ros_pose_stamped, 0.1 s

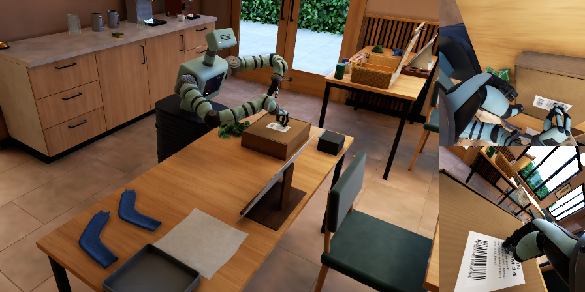R 634 -24 106, 10 14 -99, 53 83 17, 0, tips 11 38 101, 20 41 105, 2 42 105. L 512 98 191, 55 -76 -33, 64 13 76, 17, tips 13 -25 104, 18 -54 105, 4 -54 105. Base. Camera 1295 -1673 968, -47 73 -50, 83 56 2
right_pose: {position: {x: 0.6338, y: -0.0240, z: 0.1061}, orientation: {x: 0.279, y: 0.956, z: 0.082, w: 0.028}}
right_gripper: {position: 0.0000}
right_thumb: {thumb_x: 0.0107, thumb_y: 0.0379, thumb_z: 0.1006}
right_index: {index_x: 0.0199, index_y: 0.0410, index_z: 0.1052}
right_middle: {middle_x: 0.0023, middle_y: 0.0417, middle_z: 0.1046}
left_pose: {position: {x: 0.5124, y: 0.0983, z: 0.1911}, orientation: {x: 0.658, y: 0.483, z: -0.003, w: 0.578}}
left_gripper: {position: 0.0166}
left_thumb: {thumb_x: 0.0130, thumb_y: -0.0248, thumb_z: 0.1041}
left_index: {index_x: 0.0178, index_y: -0.0541, index_z: 0.1051}
left_middle: {middle_x: 0.0040, middle_y: -0.0539, middle_z: 0.1048}
base: {forward: 0.0000, left: 0.0000, turn_left: 0.000}

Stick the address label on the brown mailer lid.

right_pose: {position: {x: 0.6068, y: -0.0224, z: 0.1034}, orientation: {x: 0.278, y: 0.957, z: 0.081, w: 0.024}}
right_thumb: {thumb_x: 0.0092, thumb_y: 0.0362, thumb_z: 0.1003}
right_index: {index_x: 0.0189, index_y: 0.0400, index_z: 0.1042}
right_middle: {middle_x: 0.0021, middle_y: 0.0434, middle_z: 0.1059}
left_pose: {position: {x: 0.5126, y: 0.0982, z: 0.1910}, orientation: {x: 0.658, y: 0.483, z: -0.003, w: 0.578}}
left_gripper: {position: 0.0170}
left_thumb: {thumb_x: 0.0131, thumb_y: -0.0242, thumb_z: 0.1042}
left_index: {index_x: 0.0179, index_y: -0.0546, index_z: 0.1049}
base: {forward: 0.0000, left: 0.0001, turn_left: 0.000}
